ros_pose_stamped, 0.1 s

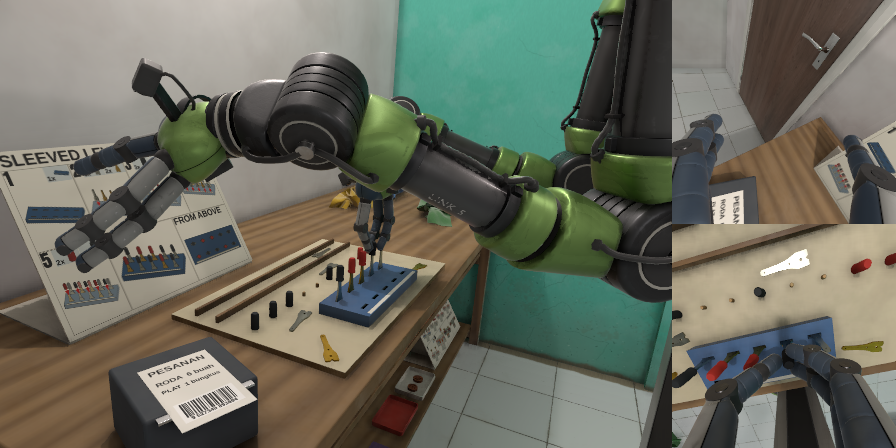R 436 -41 97, 0 0 -100, -14 -99 0, 6, tips 0 -11 146, 12 11 147, -12 13 147. L 509 474 261, 65 57 -50, 75 -58 32, 126, tips 0 75 145, 12 -74 147, -12 -74 147. Base. Camera 109 739 364, 44 -86 -27, -88 -47 4
right_pose: {position: {x: 0.4355, y: -0.0408, z: 0.0975}, orientation: {x: -0.998, y: 0.069, z: 0.001, w: 0.001}}
right_gripper: {position: 0.0055}
right_thumb: {thumb_x: 0.0000, thumb_y: -0.0106, thumb_z: 0.1460}
right_index: {index_x: 0.0115, index_y: 0.0106, index_z: 0.1465}
right_middle: {middle_x: -0.0115, middle_y: 0.0134, middle_z: 0.1474}
left_pose: {position: {x: 0.5093, y: 0.4743, z: 0.2605}, orientation: {x: -0.740, y: -0.451, z: -0.492, w: 0.082}}
left_gripper: {position: 0.1261}
left_thumb: {thumb_x: 0.0000, thumb_y: 0.0752, thumb_z: 0.1454}
left_index: {index_x: 0.0115, index_y: -0.0740, index_z: 0.1466}
left_middle: {middle_x: -0.0115, middle_y: -0.0741, middle_z: 0.1465}
base: {forward: 0.0000, left: 0.0000, turn_left: 0.000}

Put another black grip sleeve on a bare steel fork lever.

right_pose: {position: {x: 0.4359, y: -0.0429, z: 0.1035}, orientation: {x: -0.999, y: 0.049, z: 0.000, w: -0.001}}
right_gripper: {position: 0.0210}
right_thumb: {thumb_x: 0.0000, thumb_y: -0.0190, thumb_z: 0.1460}
right_index: {index_x: 0.0115, index_y: 0.0192, index_z: 0.1465}
right_middle: {middle_x: -0.0115, middle_y: 0.0209, middle_z: 0.1469}
left_pose: {position: {x: 0.5091, y: 0.4742, z: 0.2606}, orientation: {x: -0.740, y: -0.451, z: -0.492, w: 0.082}}
left_index: {index_x: 0.0115, index_y: -0.0741, index_z: 0.1465}
base: {forward: 0.0002, left: -0.0001, turn_left: 0.000}
